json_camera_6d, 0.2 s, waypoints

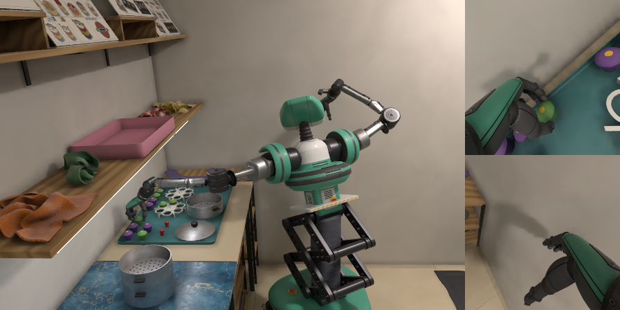R 542 -228 2301, 8 94 32, -41 -26 88, 96, tips 15 -12 123, 21 106 124, 4 106 125, -13 107 122, -28 104 102. L -462 311 1899, 7 95 31, 96 2 -26, 39, tips 15 -18 125, 24 -72 126, 7 -72 126, -10 -40 67, -21 -39 60. Base. Camera 885, -8 -95 -31
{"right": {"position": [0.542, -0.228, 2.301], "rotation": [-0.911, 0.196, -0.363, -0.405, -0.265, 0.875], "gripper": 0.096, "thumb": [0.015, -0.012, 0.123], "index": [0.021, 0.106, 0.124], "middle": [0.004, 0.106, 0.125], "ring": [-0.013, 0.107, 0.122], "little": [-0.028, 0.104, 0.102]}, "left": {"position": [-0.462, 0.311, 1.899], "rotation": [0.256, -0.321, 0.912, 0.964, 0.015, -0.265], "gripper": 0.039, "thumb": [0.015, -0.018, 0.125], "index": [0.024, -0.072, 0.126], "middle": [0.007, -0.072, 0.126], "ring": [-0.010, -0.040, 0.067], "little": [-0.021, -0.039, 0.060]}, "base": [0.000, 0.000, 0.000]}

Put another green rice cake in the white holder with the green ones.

{"right": {"position": [0.542, -0.228, 2.301], "rotation": [-0.911, 0.196, -0.363, -0.405, -0.265, 0.875], "gripper": 0.096, "thumb": [0.015, -0.012, 0.123], "index": [0.021, 0.106, 0.124], "middle": [0.004, 0.106, 0.125], "ring": [-0.013, 0.107, 0.122], "little": [-0.028, 0.104, 0.102]}, "left": {"position": [-0.462, 0.309, 1.899], "rotation": [0.256, -0.321, 0.912, 0.964, 0.015, -0.265], "gripper": 0.024, "thumb": [0.015, -0.022, 0.124], "index": [0.023, -0.070, 0.125], "middle": [0.007, -0.070, 0.125], "ring": [-0.010, -0.040, 0.066], "little": [-0.021, -0.039, 0.060]}, "base": [0.000, 0.000, 0.000]}
